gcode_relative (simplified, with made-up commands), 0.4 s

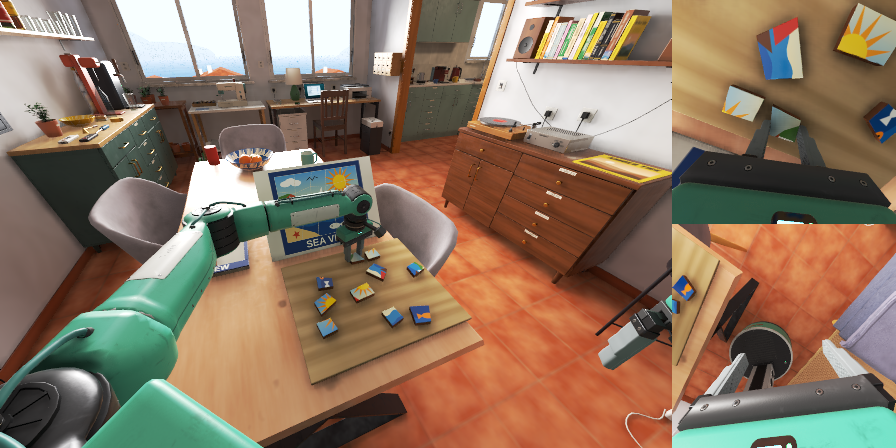R 425 -287 253, 0 0 -100, 0 -100 0, 110. L 697 229 31, 0 0 -100, -87 49 0, 39. Base. Camera 135 36 577, 74 34 -58, 41 -91 0

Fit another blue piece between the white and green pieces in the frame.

T2 G91 G1 X-0.3 Y-0.3 Z4.7 A0.0 B0.0 C0.0 S26.9
